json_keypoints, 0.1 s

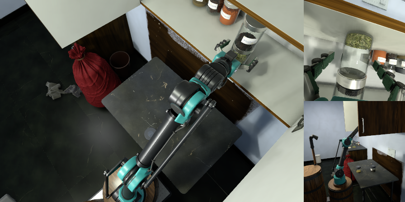R 982 31 778, 93 9 -36, -10 100 0, 116. Camera 434 -140 1460, 20 33 -92, 76 -65 -7
{"arm": {"points": [870.5, 20.5, 821.1, 988.6, -36.3, 778.0, 975.5, 99.0, 778.2]}}

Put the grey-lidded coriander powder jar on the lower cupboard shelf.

{"arm": {"points": [866.6, 20.7, 821.2, 984.7, -35.8, 778.4, 971.6, 99.0, 778.6]}}
